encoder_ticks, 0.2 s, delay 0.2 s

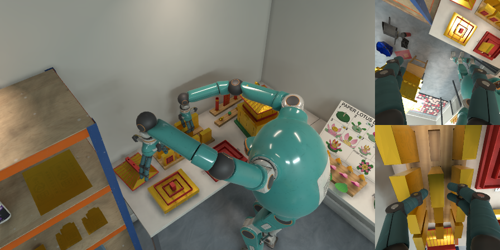R joints 102 30 -87 51 100 -79 -117, 612 -83 872, -2 0 -100, -93 38 1, 37, tips 0 -28 145, 12 27 146, -12 27 146. L joints 3 142 17 64 -42 108 -93, 389 468 1274, 0 0 -100, 0 -100 0, 126, tips 0 75 145, 12 -74 147, -12 -74 147. Torso joints 455. Base. Camera -178 1034 2268, 40 -58 -71, -85 -53 -5
3205,2385,1055,2624,3181,1144,722,37,0,-28,145,12,27,146,-12,27,146,2080,3662,2242,2781,1565,3276,993,126,0,75,145,12,-74,147,-12,-74,147,455,0,0,2048

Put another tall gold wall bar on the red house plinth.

3192,2377,1055,2617,3172,1156,720,27,0,-22,146,12,22,147,-12,22,147,2080,3662,2242,2781,1565,3276,993,126,0,75,145,12,-74,147,-12,-74,147,455,0,0,2048
